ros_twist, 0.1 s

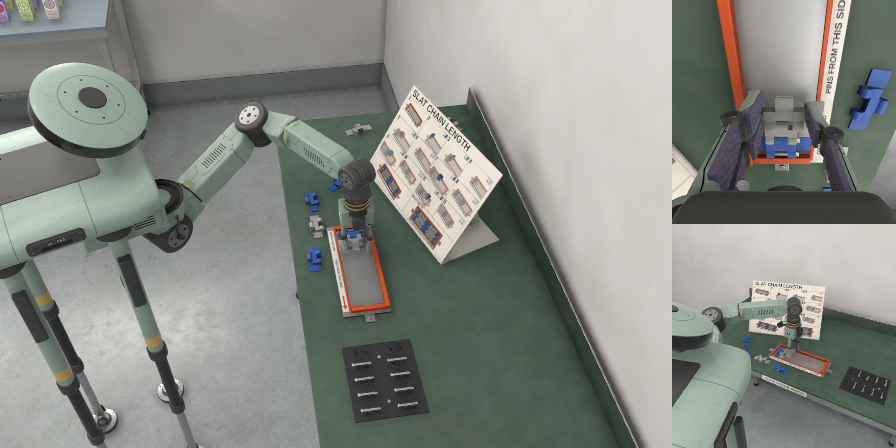R 666 -235 938, 0 0 -100, -95 31 0, 42. Base. Camera 70 -1339 2349, 30 61 -73, 90 -44 -1

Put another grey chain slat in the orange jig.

twist: {linear: {x: -0.005, y: -0.004, z: -0.052}, angular: {x: -0.06, y: 0.03, z: -0.01}}
gripper: {position: 0.034}
cmd_vel: {linear: {x: 0.000, y: 0.000}, angular: {z: 0.00}}
